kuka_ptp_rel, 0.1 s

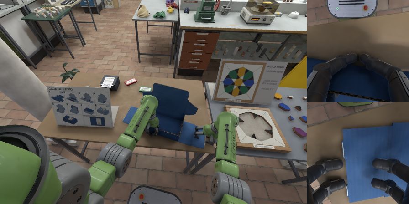R joints 8 -8 50 48 48 -111 -55, 506 -206 3, 3 21 -98, 12 97 21, 44, tips 18 -30 130, 18 30 131, -18 30 131, -18 -29 130. L joints -9 -10 60 39 48 -121 -40, 466 109 20, -15 -8 -99, 1 100 -9, 2, tips 18 9 147, 18 -9 146, -18 -6 146, -18 9 145. Torso joints 761. Base. Camera 102 15 802, 60 14 -78, 22 -97 0

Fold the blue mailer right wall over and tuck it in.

R: PTP_REL {A1 -0.47, A2 0.09, A3 -0.03, A4 -0.09, A5 -0.10, A6 0.18, A7 0.37}
R: GRIP(44.3)
L: GRIP(2.8)
